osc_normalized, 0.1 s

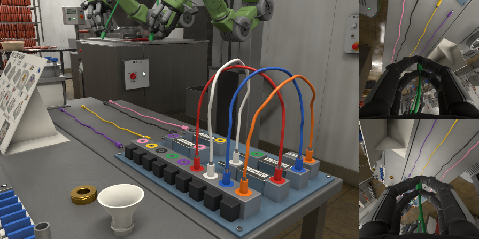R 567 -100 343, 25 40 -88, -82 -40 -41, 0, tips 18 -2 144, 18 6 146, -18 10 147, -18 -9 147. L 462 130 338, 38 -35 -86, 88 42 21, 0, tips 18 1 145, 18 -7 148, -18 -7 146, -18 12 147. Base. Camera 1125 1038 355, -62 -73 -29, -77 64 0

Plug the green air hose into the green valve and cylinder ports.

[0.000, 0.000, 0.000, 0.000, 0.000, 0.000, 1.00, 0.000, 0.000, 0.000, 0.000, 0.000, 0.000, 0.000, 0.000, 0.000, 0.000, 0.000, 0.000, 0.000, 0.000, 0.000, 0.000, 0.000, 0.000, 1.00, 0.000, 0.000, 0.000, 0.000, 0.000, 0.000, 0.000, 0.000, 0.000, 0.000, 0.000, 0.000, 0.000, 0.000, 0.000]
